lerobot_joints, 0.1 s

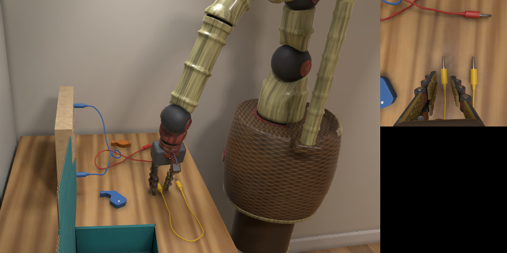R joints -42 6 65 85 -30 30 134, 402 244 25, 12 -22 -97, -90 -43 -2, 30. Torso joints 272. Camera 302 1241 734, 2 -90 -44, -99 -8 10
{"j1.pos": -42.1, "j2.pos": 6.3, "j3.pos": 65.0, "j4.pos": 85.3, "j5.pos": -29.7, "j6.pos": 30.0, "j7.pos": 133.7, "grip.pos": 23, "t1.pos": 272.4}

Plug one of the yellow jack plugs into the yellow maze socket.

{"j1.pos": -42.1, "j2.pos": 6.7, "j3.pos": 65.0, "j4.pos": 85.2, "j5.pos": -29.5, "j6.pos": 30.2, "j7.pos": 133.3, "grip.pos": 0, "t1.pos": 272.2}
